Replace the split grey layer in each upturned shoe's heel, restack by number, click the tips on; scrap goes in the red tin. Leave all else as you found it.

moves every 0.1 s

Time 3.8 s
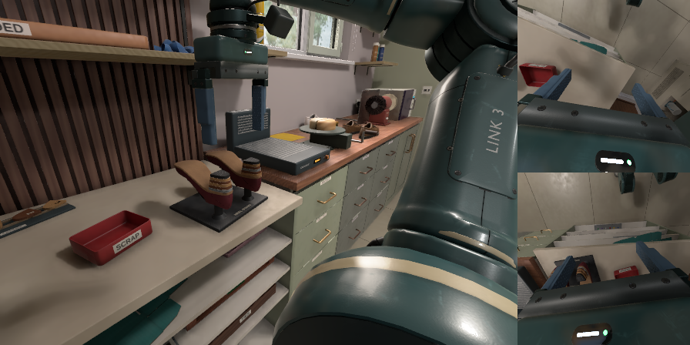C522 R489517344499600500445500417110e556486320 L403522292500600500444500417110e425488223 E444522

hold
E509501
E532505
E565510
E599515
E625519
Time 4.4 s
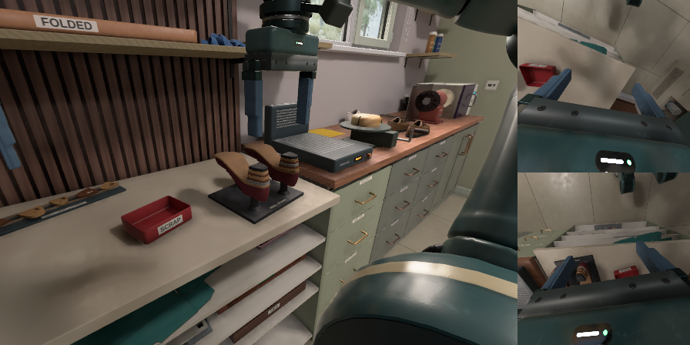C524 R513516343499600500429500430110e574485306 L419522311500600500428500430110e426487239 E456523

E639521
E639520
E624518
E595514
E559509
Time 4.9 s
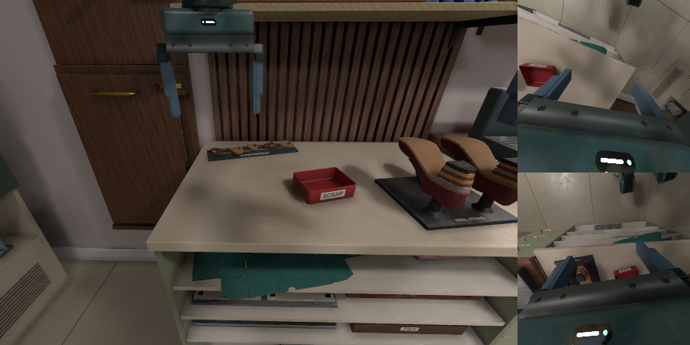C529 R577514313500600500401500485110e605483248 L482520342500600500401500486110e445486280 E491529

hold
hold
hold
hold
hold
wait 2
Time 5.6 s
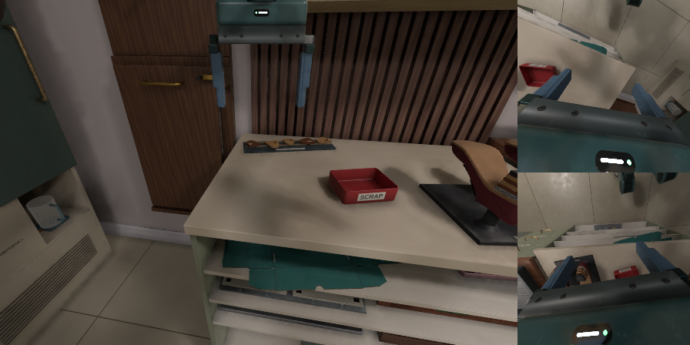C530 R589514300500600500400500500110e606483232 L499519343500600500400500501110e453485287 E500530

R500496500e500496500 L500496500e500496500
R500489500e500489500 L500489500e500489500
R500481500e500482500 L500481500e500482500
R500475500e499478501 L500475500e502479500
R500474500e498476501 L500474500e502479500
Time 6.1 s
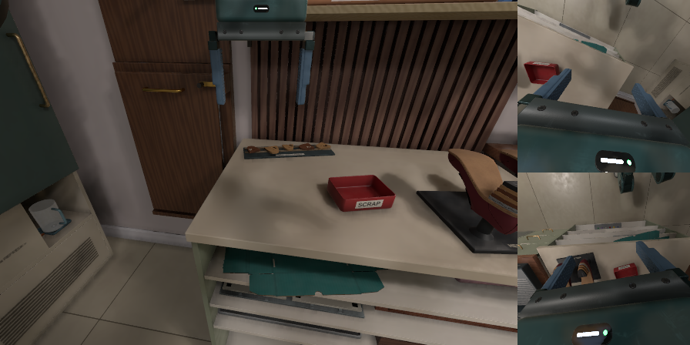C530 R589512300500600500400500500110e606484232 L499518343500600500400500501110e454486287 E500530

R500475500e498477500 L500475500e502479500
R500478500e500479500 L500478500e501479500
R500480500e501479500 L500480500e500479500
R500480500e501479500 L500480500e499479500
R500479500e500479500 L500479500e500479500
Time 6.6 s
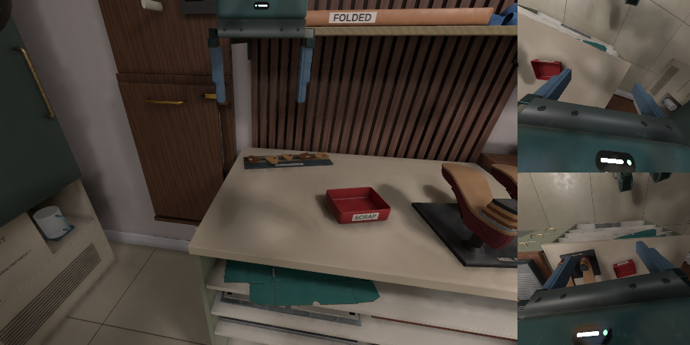C530 R589512300500600500400500500110e606483232 L499517343500600500400500501110e454486287 E500530

R500479500e500479500 L500480500e500479500
R500482500e501480500 L500482500e499479500
R500486500e502481499 L500486500e496478500
R500493500e502489499 L500492500e497486500
hold
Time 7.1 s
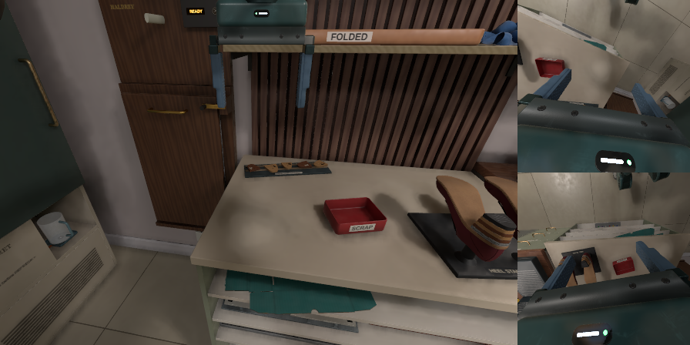C530 R589514300500600500400500500110e606483232 L499519343500600500400500501110e453485287 E500530

hold
hold
hold
hold
R501500500
R505501499501499500500
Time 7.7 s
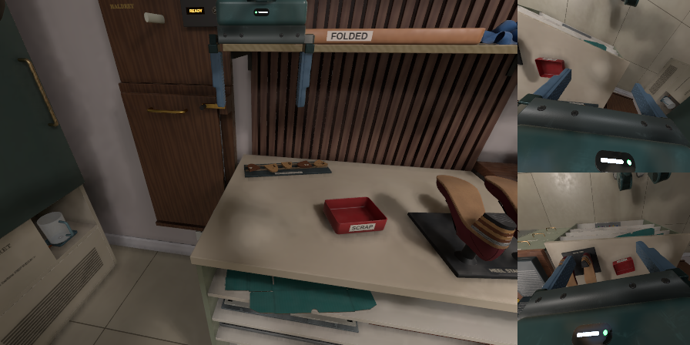C530 R589514300500600501400500500110e606483232 L499519343500600500400500501110e453485287 E500530

R510503497502498501500
R516505495502497502500e509509490
R521507494503496502500e510511487
R525510494504495502500e513516485
R528514493505493503500e517521485
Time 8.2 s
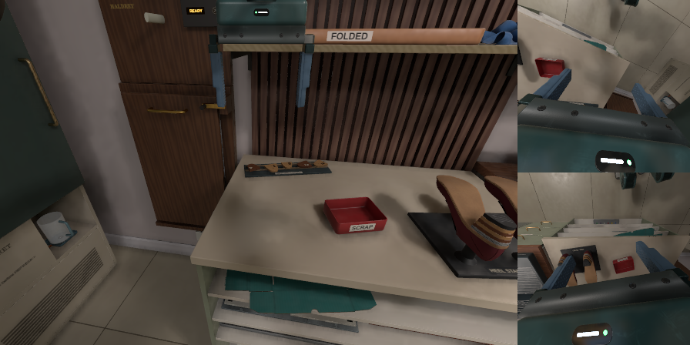C530 R599518298496600506400496493110e612489226 L499519343500600500400500501110e453485287 E500530

R529518493505491504500e519525485
R529522494505489504500e520530486
R527528496505487503500e520534488
R524532499506484503500e520538491
R519535502506481503500e520541495
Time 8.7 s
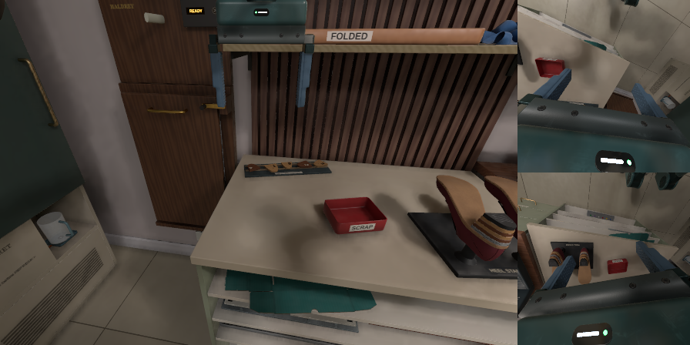C530 R613531296486598514406492468110e622505220 L499519343500600500400500501110e453485287 E500530

R513538507507478502500e519543501
R505539513507475501500e517542507
R497539518507473500500e515542515
R489537523508471498500e512539521
R480537527507469499500e510538529
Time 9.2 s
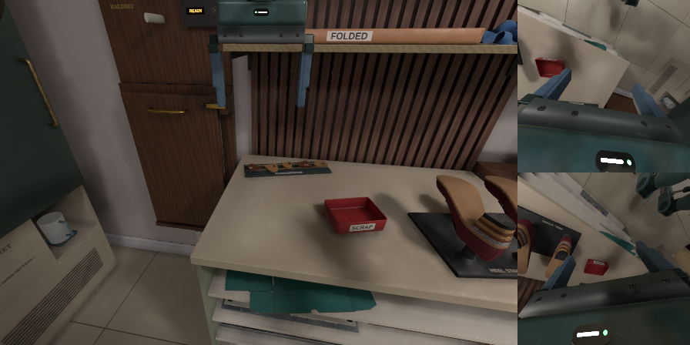C530 R612551305478596519431498427110e631527225 L499519343500600500400500501110e453485287 E500530

R470536527504468500500e508535537
R461533527502468500500
R456528525501468499500e500524548
R454522523500468497500e495516549 Le498497500
R455516521501469495500e492506547 Le499500500
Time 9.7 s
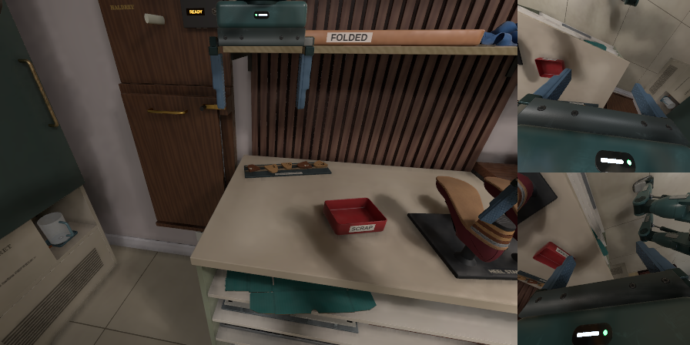C530 R591567318473596506482501402110e632542247 L499520343500600500400500501110e453485287 E500530

R455511519502469493500e490500547
R459509516502471492500e488496544
R464506512502474491500e486492538 Le500500500
R470503509502477491500e486489532 Le500501500
R475501508502479491500e485487529
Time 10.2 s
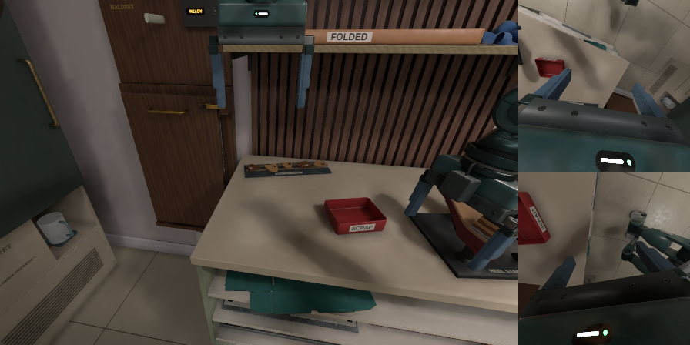C530 R572569325488599499531503405110e625539268 L499519343500600500400500501110e453485287 E500530

R480500506502482491500e487487523
R485500505501486492500e489488518
R489500503501489494500e491489513
R493500502501493496500
R495499501501496498500
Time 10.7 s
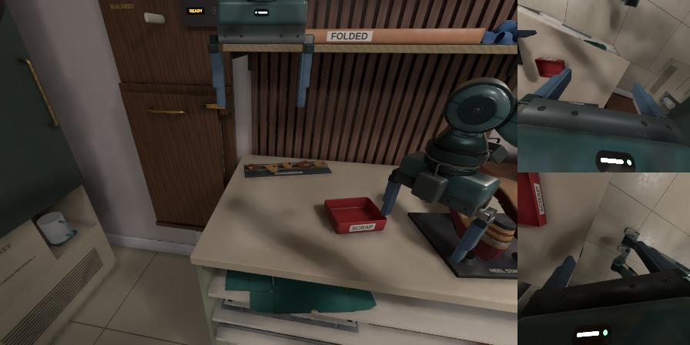C530 R565569327500600500551500414110e620533277 L499519343500600500400500501110e453485287 E500530

hold
hold
hold
B502499497
B506496489
B514492476
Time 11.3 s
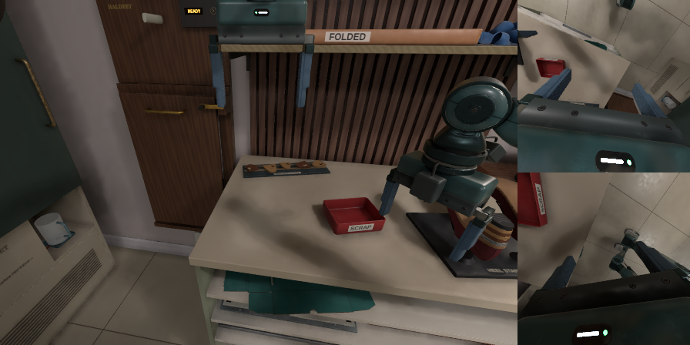C530 R565569327500600500551500414110e620533278 L499519343500600500400500501110e454485288 E500530

B521486463
B528482451
B533478442
B538475433
B541472426
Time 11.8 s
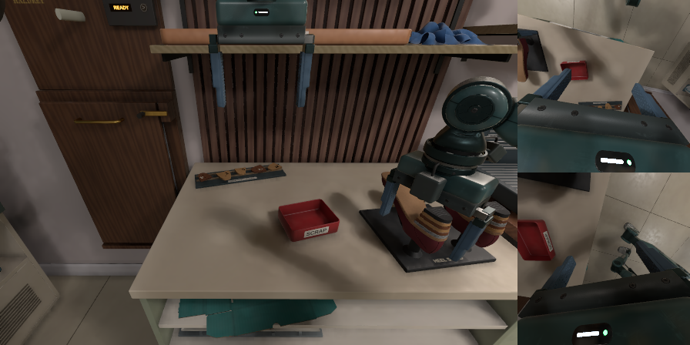C530 R565569327500600500551500414110e620533278 L499519343500600500400500501110e454485287 E500530

B543470421
B544469419
B544469421
R500500500 B543470423
B541472427
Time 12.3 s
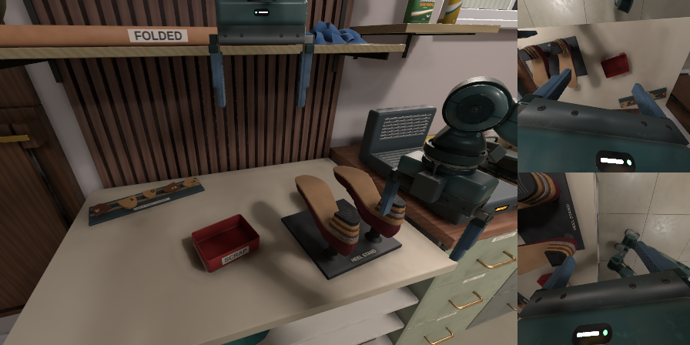C530 R565569327500600500551500414110e619533277 L499519343500600500400500501110e453485287 E500530

B537475433
B532478441
B527482451
B521486463
B514491476
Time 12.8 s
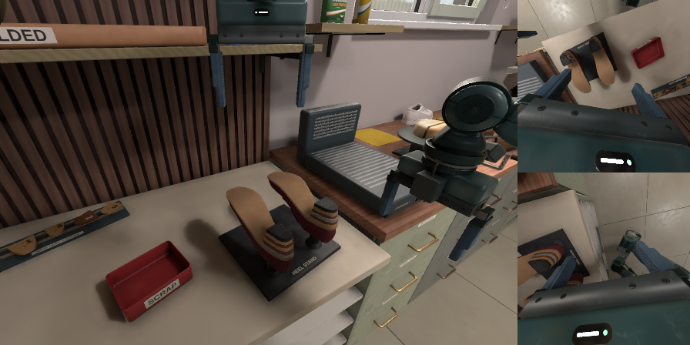C530 R565569327500600500551500414110e619533277 L499519343500600500400500501110e453485287 E500530

B506496489
hold
hold
hold
hold
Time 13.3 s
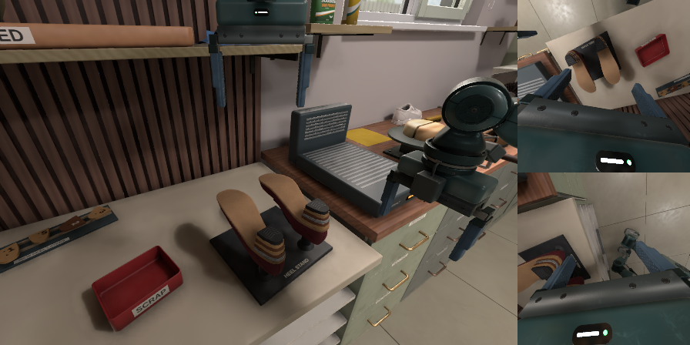C530 R565569327500600500551500414110e619533278 L499519343500600500400500501110e453485287 E500530

hold
L500500500
hold
hold
R498501505 L500504500500496500500
R496502511500499500460 L501508499500490500463
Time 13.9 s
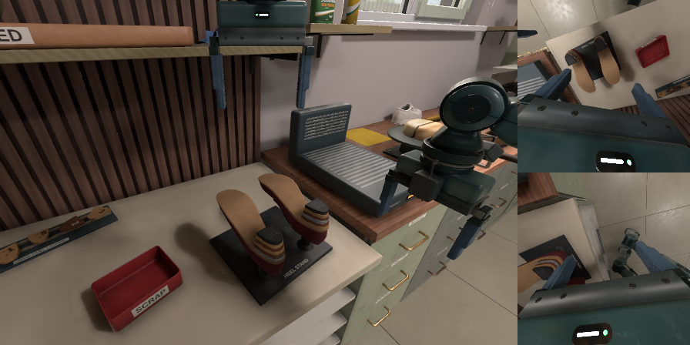C530 R565569329500600500551500414110e619533278 L499520343500600500400500497110e453485287 E500530

R492505522500498500460 L501516499500481500500
R488506532500497500460 L502523499500474500500e491500502
R484508541500496500500 L503528499500468500500e489502504
R482509547501496500500 L504531498500464500500e490503505
R482510548501496500500 L503532498500462500500e491503505
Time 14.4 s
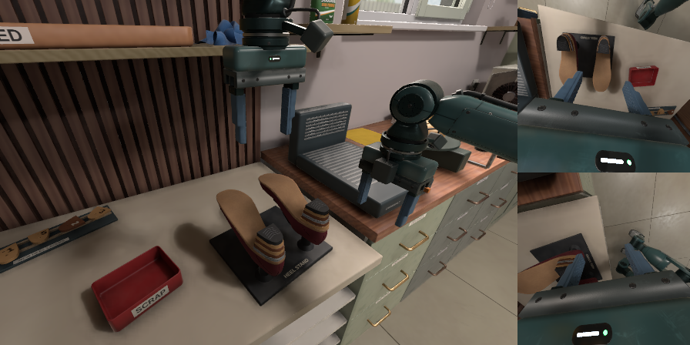C530 R558573345500600500556500417073e609534291 L500532343500600500412500453073e449485288 E500530

R483509548501496500500 L503533497500461500500e492505505
R484508544501496499500 L503532498500462500500e493507507
R486507538501496499500 L504532498500462500500e495506506
R490505527 L504532498500462500500e496507507
R495503516501499500500 L504532497500462500500e498506506
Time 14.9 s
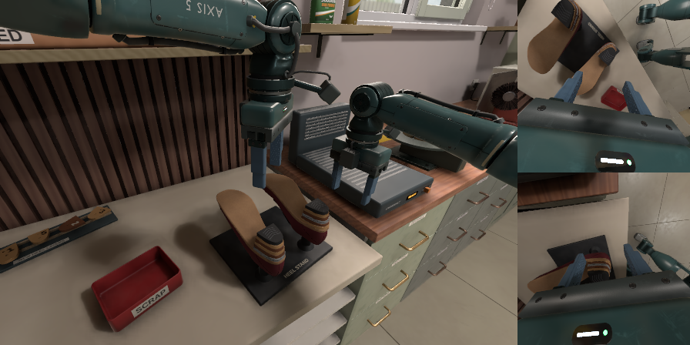C530 R550577366500600500561500421069e591534303 L502551341499600500469500405073e446488292 E500530

R498501508 L504532497500462500500e498508507
R499500503 L504532497500462500500e500507506
L503533497500462500500e500510508
L503532498500462500500e502509506
L503530498500464500500e501510507
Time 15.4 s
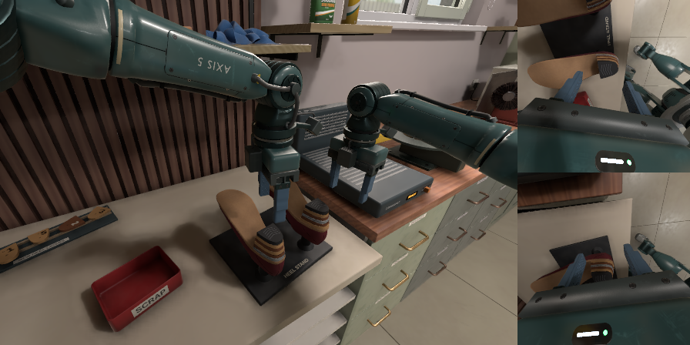C530 R550577368500600500561500421069e589534304 L504566340500600500529500404073e446493296 E500530

L503526498501469500500e503508506
L502519498500477500500
L501512499500486500500e501504503
L501505500500493500500e499503503
hold
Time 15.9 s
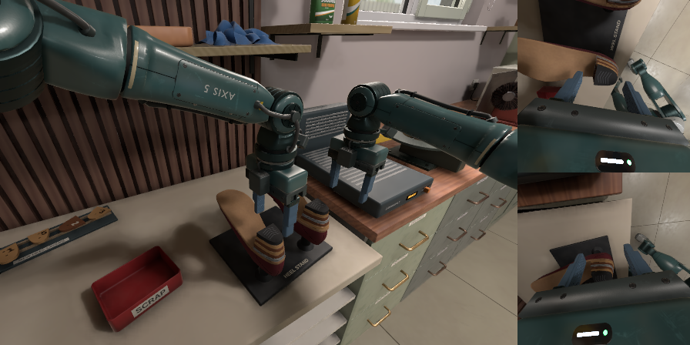C530 R550577368500600500561500421069e589534304 L505575340500600500562500421073e447496298 E500530

L500500500
hold
L500501500500500500483
L500503498
L500506496
L500511495
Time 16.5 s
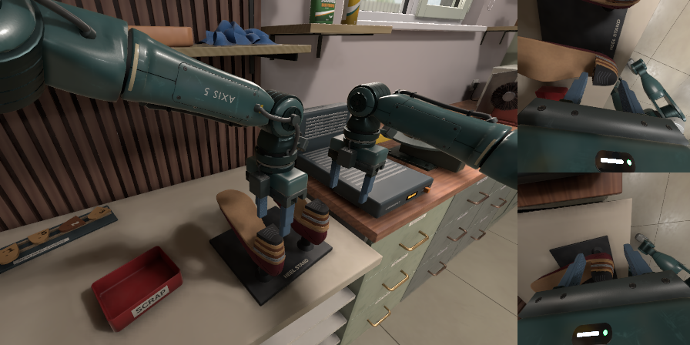C530 R550577368500600500561500421069e589534304 L505576339500600500562500421056e447496298 E500530

L500516495
L500515496
L500511499
L500506500
L500503500
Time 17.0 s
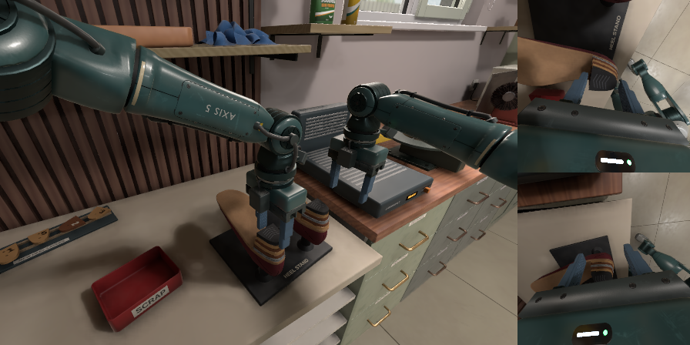C530 R550577368500600500561500421069e589534304 L505582337500600500562500421056e447498299 E500530

L500501500
L500500500500500500481
L500500500
hold
hold
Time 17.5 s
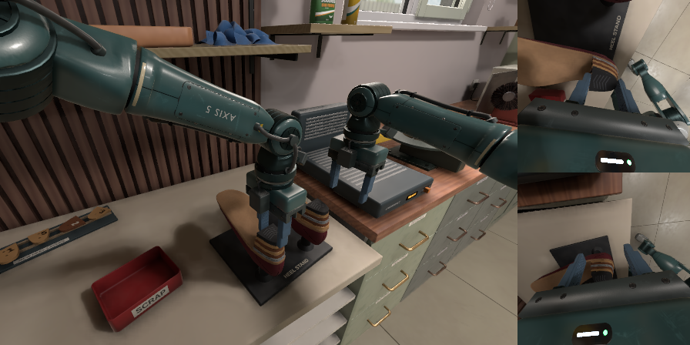C530 R550577368500600500561500421069e589534304 L505583337500600500562500421045e447498299 E500530

L500499500
L500495500
L500491500
L500484500
R499499498 L499479499
R495499496 L493485493
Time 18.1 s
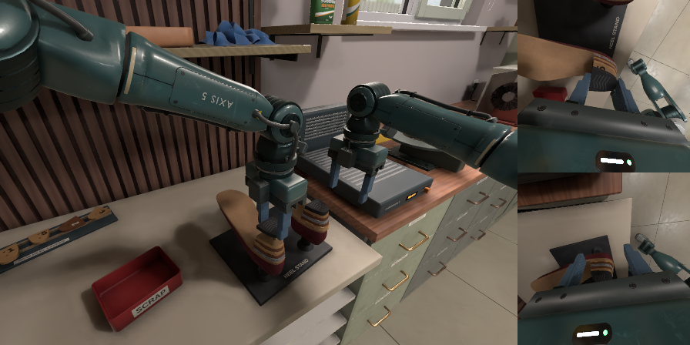C530 R549577367500600501561500421069e589534304 L504577337500600500562500421045e446496298 E500530

R490501494 L486496489
R481501488 L478504483
R472500481 L472512477
R463499475 L468523474e469498496
R459499472 L467531474e469504500
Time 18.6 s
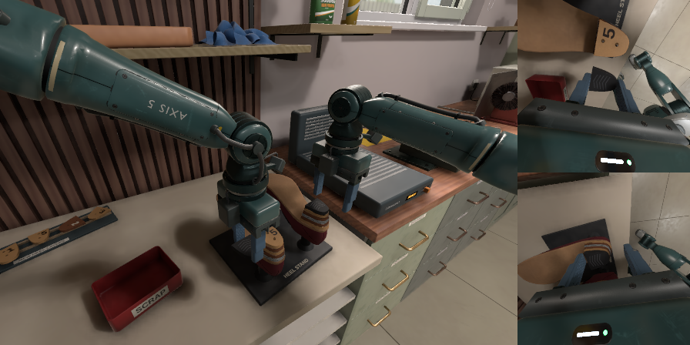C530 R536577358500600501561500421069e589534305 L491583327500600500562500421045e435492295 E500530

R457500471499499500500 L468537474e468513505
R456500471e486496506 L469539474e465521509
R456500471 L470540475e464530511
R457499472 L471539476e463534510
R462500474 L471540476e463539508
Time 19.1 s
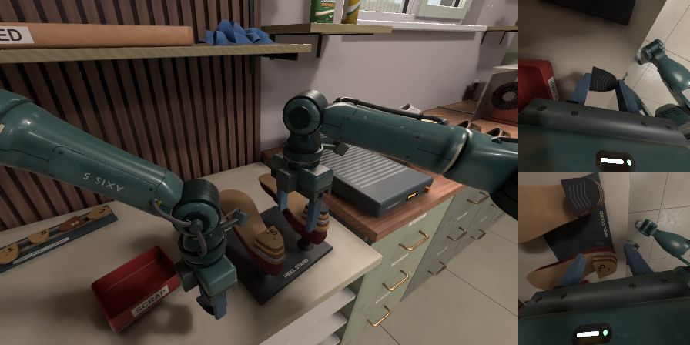C530 R514577343501600500562500421069e581533308 L475603314500600500562500421045e417504299 E500530

R467499478 L471539477e463542505
R477500484 L475535480e467542502
R485500490 L480530484500501500500e472539500
R493500496 L488523490e483529500
R498500499 L495515496e494518501
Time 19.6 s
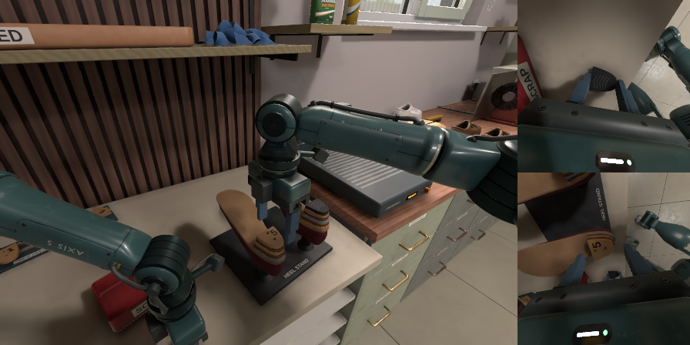C530 R505577337500600500562500421069e575532310 L465619306500600500561500421045e402523300 E500530

L499508499e498510501
hold
hold
R499506501500500501497 L500501500500500500510
R497512501500499501500
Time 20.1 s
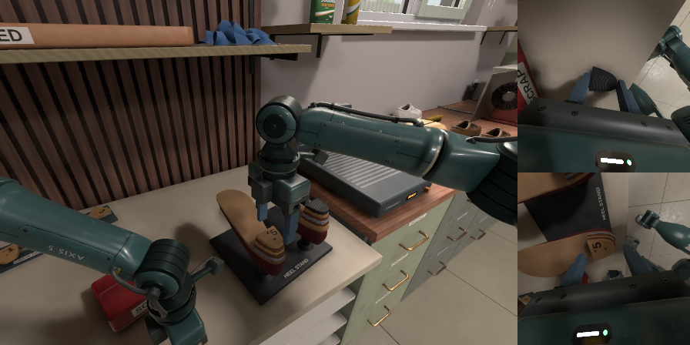C530 R504578337499600500562501421066e575533310 L465620306500600500561500421052e401526300 E500530

R497522501
R498529500
R500527500
R500518500
R500509500
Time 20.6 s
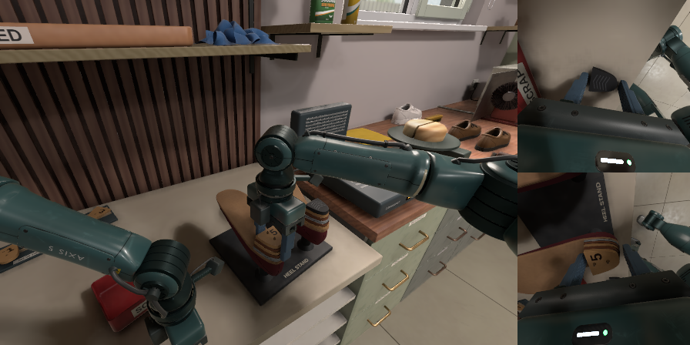C530 R504589338499600500562500422066e575539310 L465620305500600500561500421055e401526300 E500530

hold
R500501500
R500500500500500500484
hold
R500500500
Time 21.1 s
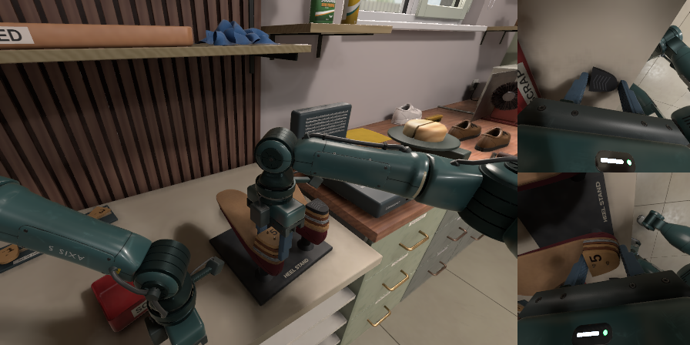C530 R504590338499600500563500422055e575540310 L465620306500600500561500421055e401526300 E500530

hold
R500499500
R500495500500500500493
R500489500500500500504
R500482500
R500477500 L500499500
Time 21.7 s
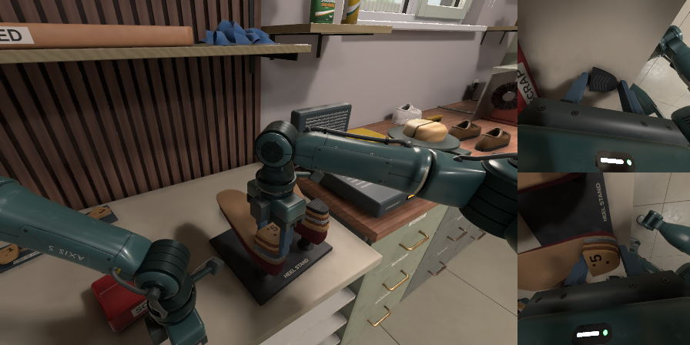C530 R504586338499600500563500422055e575538310 L465620306500600500561500421055e401526300 E500530

R501476501 L500494500
R503479504 L501488501
R511485511e504489498 L505482504
R520490520 L511477509500500500513
R531495529 L521473517
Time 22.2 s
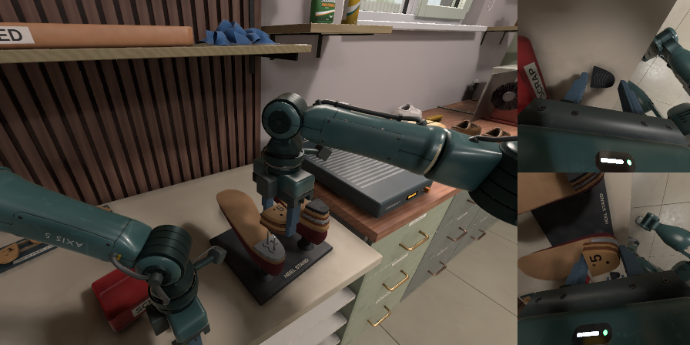C530 R508576342500600500563500422055e576533309 L467613307500600500561500421059e402522300 E500530

R538498536 L529471524
R541499539500501500500 L534470527
R541499540 L536470528
R541500540 L536470528
R540500540 L536470529
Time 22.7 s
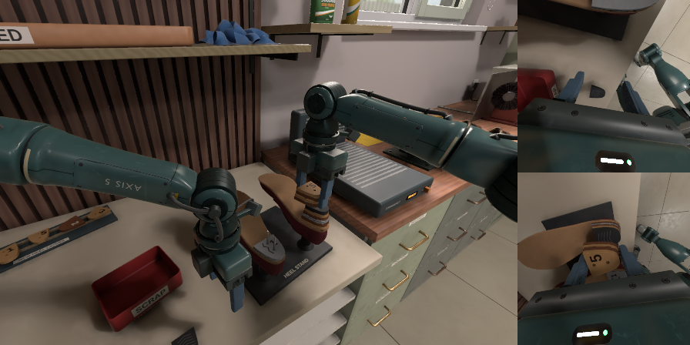C530 R529576362499600499562500421055e580534308 L484597321500600500561500421068e416517304 E500530

R535500535501501499500 L535470529e535491507
R529499528 L535470528e536490505
R520499519 L532473525
R512499512 L528476522
R505500506 L520483517
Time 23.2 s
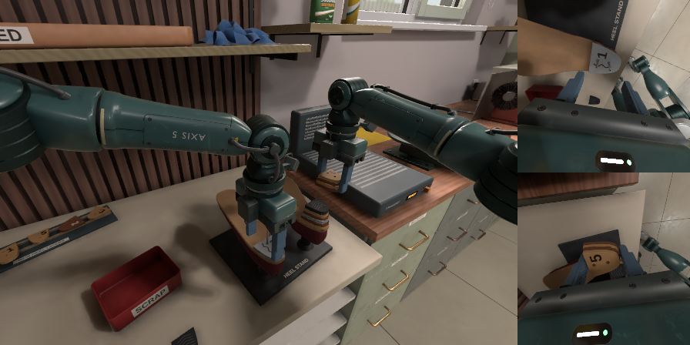C530 R542576374500600499561500421055e577533309 L501582334500600500561500421068e433513307 E500530

L513489511
L506496505
hold
hold
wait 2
L500505500500499500500
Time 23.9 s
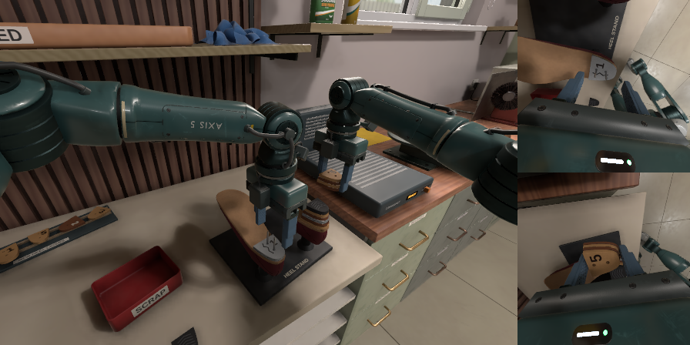C530 R542576375500600500561500421055e577533309 L505580337500600500561500421068e437513307 E500530

L500511501
L499520501
L499525501
L500523500
L501516500
